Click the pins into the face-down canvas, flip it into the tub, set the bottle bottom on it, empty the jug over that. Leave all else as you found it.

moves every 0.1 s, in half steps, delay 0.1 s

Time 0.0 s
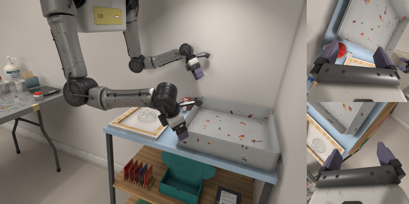C522 R528598418532585543540529413094e437566425 L572579534545581462488463408094e477568574

hold
R484492504 L498496480494508491500
R459480507 L495490450487520478469
R427466513 L485480415475530463500
R404452518 L477464388466536448460
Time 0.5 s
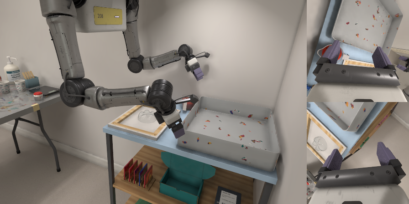C522 R520594419532585543540529413094e429568427 L571577524550569448471457415079e474569573

R390444521 L467448380457534438460
R386444522 L457436385451524431466
R402452518 L458438413456510440500
R423462513e435496504 L467448444465500455500
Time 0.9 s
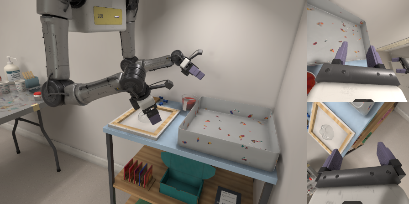C522 R497583424532585542540529413094e410570431 L563565501560523424437455437043e463570570

R457476510 L481466471477498472500
R482490504 L491486490489498488500
hold
hold
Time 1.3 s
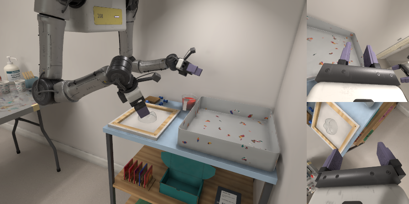C522 R492580425532585543540529413094e405569431 L561560498563508423432457440036e460569571

hold
L500500500
L498496498498500498500
L497492497495498495500
L495490495492494492500
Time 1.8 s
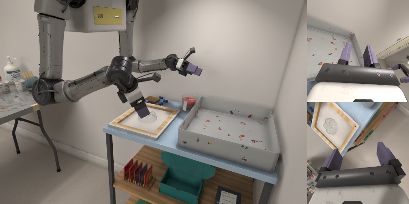C522 R492580425532585543540529413094e405569431 L560560497564505423432457441036e460569572

L490486494490492490500
L487484495487488489500
L487482499487484487500e477498497
L486484503485480487500e475498499
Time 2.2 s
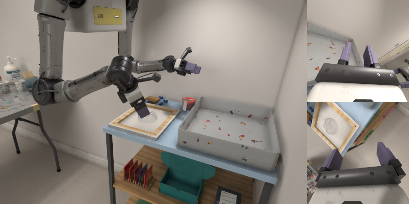C522 R492580425532585543540529413094e405569431 L558557496569495428433457439036e457569572

L483486508485474487500e477498505
L483492514486468491500e475496506
L482502520487464497500e473494506
L480512527490462502500e471494507
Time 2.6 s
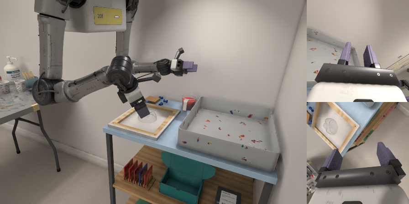C522 R492580425532585543540529413094e405569431 L555555499581483444443455431036e452569572

L475524532496458509500e469494507
L469536536500456516500e468492505
L464550539505454523500e468492505
L456560541511456528500e468492505
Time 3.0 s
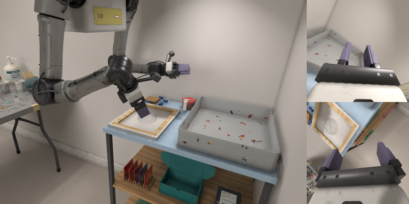C522 R492580425532585543540529413094e405569431 L549561506595489472471450418036e445567573

L448568541514458534500e468490503
L439572539517462539500e468490503
L432574534520468545500e470490503
L425572529523472546500e472490504
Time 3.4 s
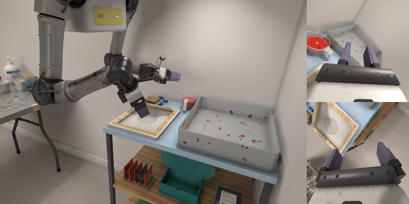C522 R492580425532585543540529413094e405569431 L537575514599516502508458410036e439565575

L422566526523478546500e476490503
L421560524523482546500e476492503
L425550521520486543500e480492502
L432540516519490537500e482492502
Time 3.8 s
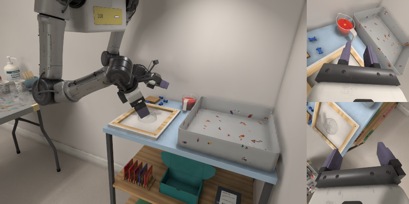C522 R492580425532585543540529413094e405569431 L520589520586546521533481408036e433563576

L443532513515494531500e486494501
L455524510512496524500e490496500
L469514507508498517500e492498500
L482508504504498509500e496498499
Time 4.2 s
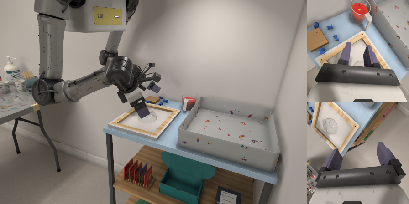C522 R492580425532585543540529413094e405569431 L509595522574560530539498408036e430562576

hold
hold
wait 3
B501500502
B502500504
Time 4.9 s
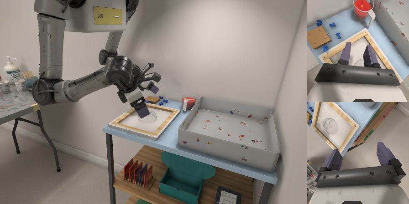C522 R492580425532585543540529413094e405569431 L508596522572562531540500408036e429561576

B503500506
B503500508
B504500510
B505500511
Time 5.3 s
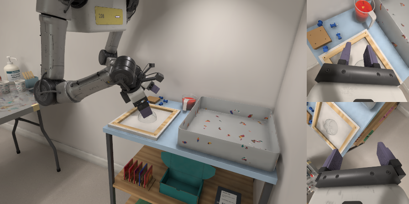C522 R495580425531585543542529414094e407569430 L508596523572562533542500409036e429561576

B506500513
B506500514
B507499515
B507499516
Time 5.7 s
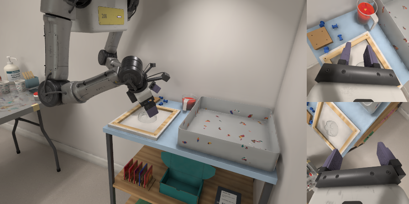C522 R500580427529585545545529415094e412569428 L510596525571561535545500411036e428561574

B508500517
B508500517
B508499517
B508499518
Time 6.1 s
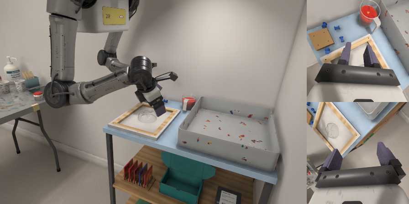C522 R507580429527585546550529418094e420569425 L512596528568562539550500413036e428561572

B500500500
hold
hold
hold
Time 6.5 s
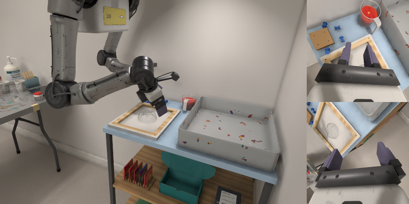C522 R507580429527585546549529418094e420569425 L512596528568562539550500413036e428561572

hold
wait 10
R499496506518500500500
R497492513538500497500
R496486517559502497500e498502519
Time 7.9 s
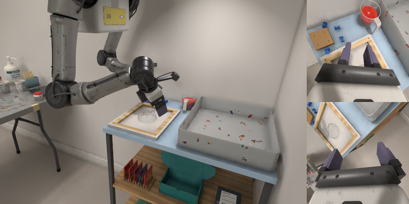C522 R507580429527582550549533419094e420569426 L512596528568562539550500413036e428561572

R496480517573506496500e492500508
R496472509579510494500e481498496
R496466501581514494500e483500506
R498462490581520496500e488502519
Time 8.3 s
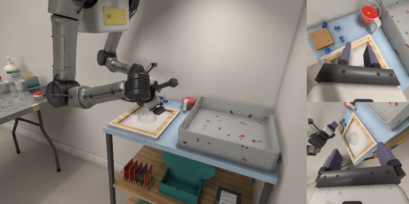C522 R506576432532549581549565442094e418569428 L512596528568562539550500413036e428561572

R498460482579522494500e485500522
R497460470579524494500
R498464464575526495500
R499474467559522497500
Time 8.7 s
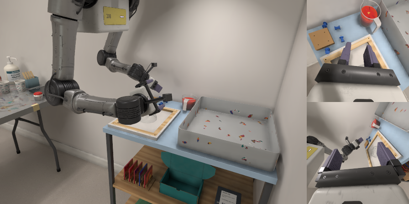C522 R505567428546497589545587479094e416570432 L512596528568562539550500413036e428561572

R498482474540516497500
R498490484522510499500
R501496494510504500500
hold
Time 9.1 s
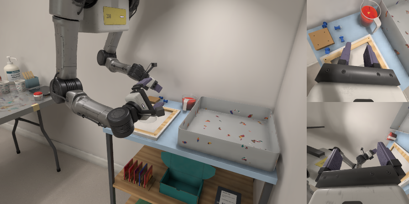C522 R505563423556469577546589503094e416570439 L512596528568562539550500413036e428561572

hold
hold
B499500500
B492501499
B478503498
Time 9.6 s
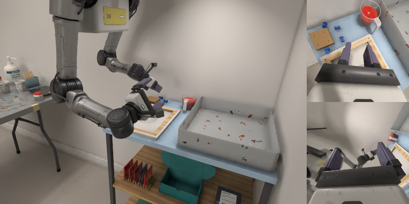C522 R505563422557468576546589504094e416570440 L512596528568561539550500413036e428561572

B463504496
B452505495
R496500501 B446507494
B446506494
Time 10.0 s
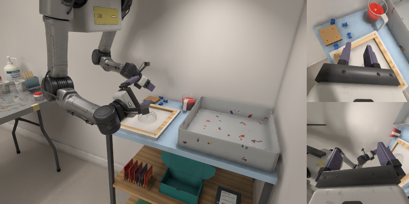C522 R491563428557468576546589503094e402570446 L499596533569562538549500413036e415561578

B451505495
B460504496
B474502498
B490501500
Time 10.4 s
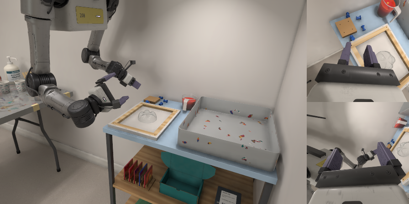C522 R469563437559468574546589502094e381570456 L478596542569562537547500412036e396561588

B501500505
B505500514
B506499525
B508499536
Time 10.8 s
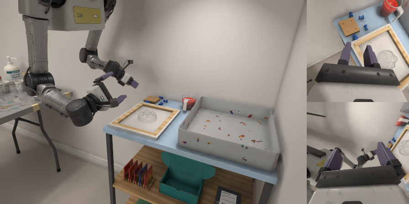C522 R469563439557468576546589503094e380570456 L477596544569561538549500413036e393561589

B510499546
B512498555
B513497562
B514496567
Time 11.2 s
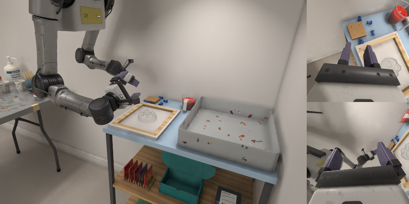C522 R483563447546468583545589509094e393570452 L476596552563562548561500421036e387561585

B516496571
B516494574
B516492576
B516492575
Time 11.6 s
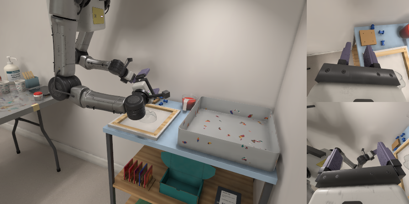C522 R503563463527468591542589519094e414570447 L473596564551561560577500436036e379561576

B514492573
B513492569
B512491564
B509491557
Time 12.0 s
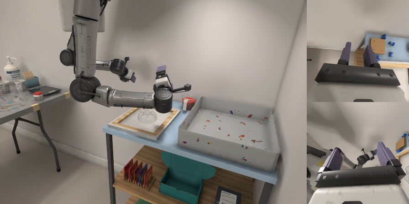C522 R519563481505468595537589528094e436570446 L467596573536562570589500455036e372561563

B508493549
B506494540
B504495530
B503497519
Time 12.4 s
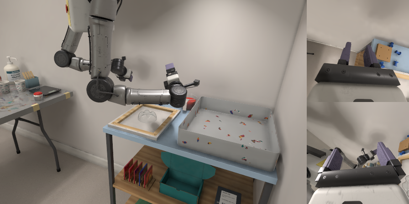C522 R527563495490468594532589534094e450570447 L461596577524561575595500470036e369561553

B501499509
hold
hold
hold
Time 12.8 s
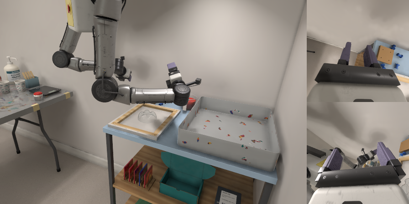C522 R528563498487468594530589535094e453570448 L459596578521562576596500473036e368561550

hold
hold
R502508528489510496500
R504518561474520494500
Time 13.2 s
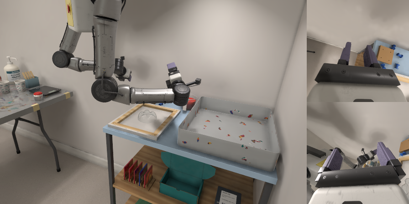C522 R528563499487469594531589534094e453570448 L459596578521562576596500473036e368561551

R499536593460528487500
R493556606448530479466e455498547
R487576606442528470500
R481588599440524462460
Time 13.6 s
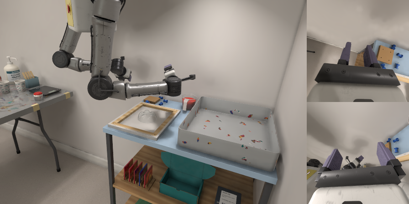C522 R528572518505500600545589498094e447570455 L459596578521561576596500473036e368561550

R476598585441516456460
R473604578439510450460
R471608572440502446460e471490527
R470608568442498443460e486494511
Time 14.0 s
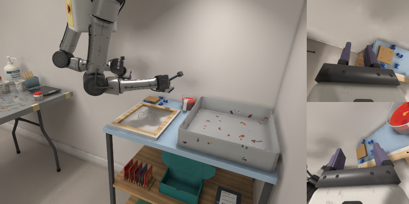C522 R523593536522537590569560459071e438568464 L459596578521561576596500473036e368561550

R473608563445492439467e499500506
R475604559449490440500e509502510
R483578541465492457500e511502512
R492548518483494477500
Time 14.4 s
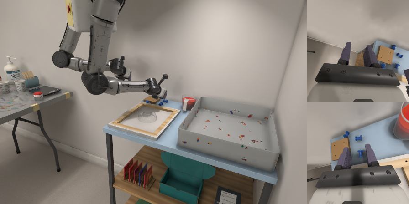C522 R517616550539556573587505450033e438568467 L459596578521561576596500473036e368561550

R499526504
R500512502498500498500
R500504500
hold
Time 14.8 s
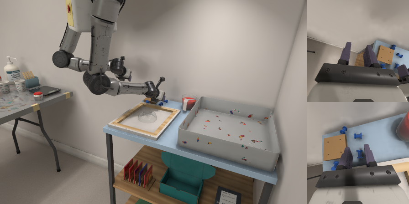C522 R517619551540556572587500451033e439568468 L459596578521562576596500473036e368561550

hold
hold
hold
R500512500
R500524498
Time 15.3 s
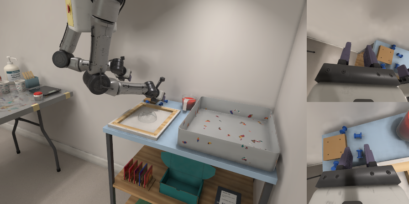C522 R517620551540557572587500451033e439568468 L459596578521562576596500473036e368561550

R500534498
R500536498500500500481
R500530500
R500520500
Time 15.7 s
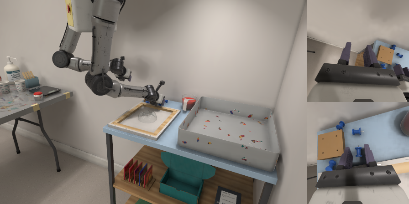C522 R517626551540557572587500451033e442569467 L459596578521562576596500473036e368561550

hold
hold
R498504498500500500491
R498504498500500500491
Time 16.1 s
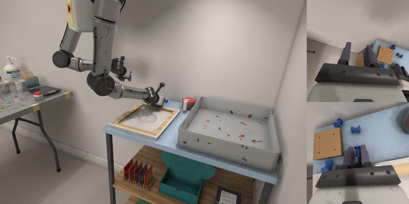C522 R517628551540556572587500451018e444569466 L459596578521561576596500473036e368561550

R498504498498500502491
hold
hold
R496488499500500500500
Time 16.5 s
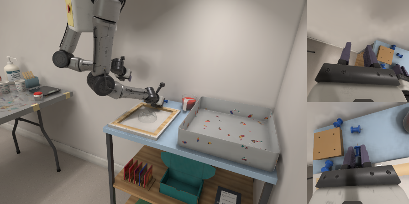C522 R517628551540557572587500451017e444569466 L459596578521561576596500473036e368561550

R497472495498498498500
R496450474484492485500
R496440448469484470500
R492446418454478459500e446488453
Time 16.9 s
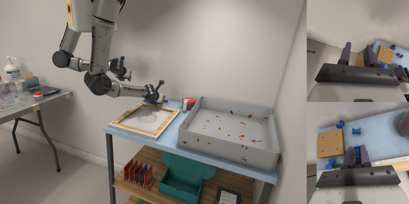C522 R517623549541558570588494454017e439568466 L459596578521561576596500473036e368561550

R489456398446472453500
R488466386440468452500
R489476379436464455500
R489484379435462459500
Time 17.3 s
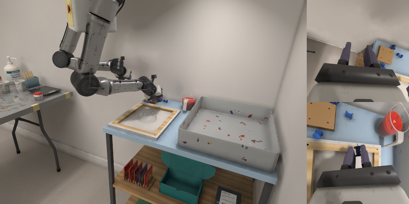C522 R515613528549568555586453481017e429566453 L459596578521562576596500473036e368561550

R488490377434462462500e493476397
R487494380433462466500e499472396
R487498380432460472500
R487500378431458477500
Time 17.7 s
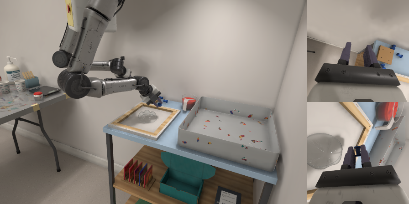C522 R512610500557576532565435539017e427559426 L459596578521562576596500473036e368561550

R486504376430458481500
R487508378429458485500e521454405
R487510380428458490500e529452409
R487514380429458494500e532452417
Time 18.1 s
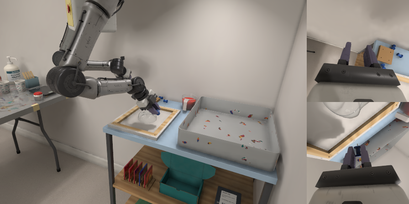C522 R509611477560579513541455580017e430552411 L459596578521562576596500473036e368561550

R487520388434460497500e531456429
R490522422453474500500e523472458
R496522464478488501500
R498516490492496500500
